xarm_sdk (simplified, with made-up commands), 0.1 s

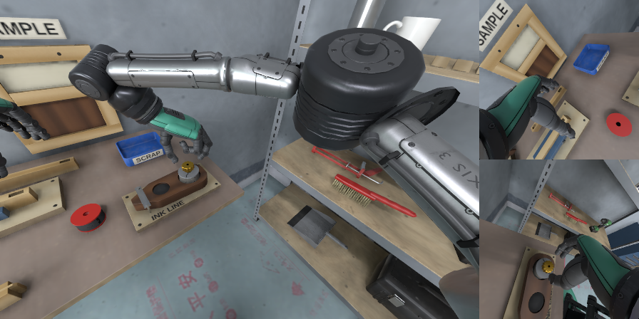R 568 0 112, -1 -1 -100, 17 -98 0, 44, tips 15 17 124, 24 76 125, 6 76 125, -10 40 66, -21 39 60. L 575 301 157, 0 0 -100, -100 2 0, 96, tips 15 12 123, 21 -106 124, 4 -106 125, -13 -107 122, -28 -104 102. Base. Camera 214 -22 392, 73 -23 -64, -24 -97 7
right.set_servo_cartesian([568.4, 0.2, 112.2, 179.7, 0.8, 9.9])
right.set_gripper_position(389)
right.move_thumb(15.2, 17.3, 124.2)
right.move_index(23.7, 76.1, 125.4)
right.move_middle(6.4, 76.3, 125.3)
right.move_ring(-9.7, 39.8, 65.8)
right.move_little(-21.5, 39.1, 59.8)
left.set_servo_cartesian([574.7, 300.9, 156.8, 179.8, 0.0, -90.9])
left.set_gripper_position(850)
left.move_thumb(15.1, 12.0, 123.1)
left.move_index(21.1, -105.7, 124.2)
left.move_middle(4.0, -106.2, 125.3)
left.move_ring(-12.5, -106.9, 121.5)
left.move_little(-28.1, -104.4, 102.2)
base.move(0.0, 0.0, 0.0)

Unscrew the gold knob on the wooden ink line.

right.set_servo_cartesian([570.9, 5.2, 105.7, 180.1, 0.8, 9.6])
right.set_gripper_position(388)
right.move_thumb(15.3, 16.6, 124.3)
right.move_index(23.8, 75.7, 125.4)
right.move_middle(6.4, 76.4, 125.4)
right.move_ring(-9.8, 40.3, 65.6)
right.move_little(-21.0, 39.1, 59.2)
left.set_servo_cartesian([575.0, 299.9, 157.6, 179.8, 0.1, -90.9])
base.move(0.0, -0.2, 0.0)
